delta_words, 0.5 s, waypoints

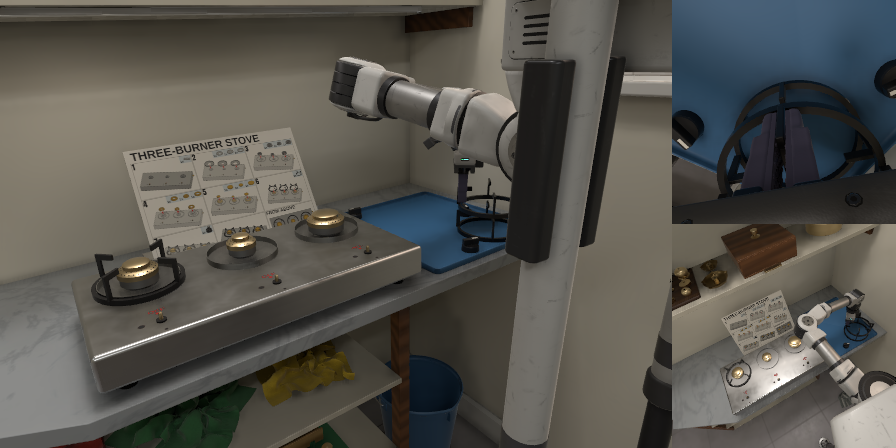R 294 355 1101, -1 100 0, 22 0 98, 5. Base. Camera 1269, -2 35 94, 100 6 0

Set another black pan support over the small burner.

R left 7 up 33 near 2 tipright 1 close 5 B500500500
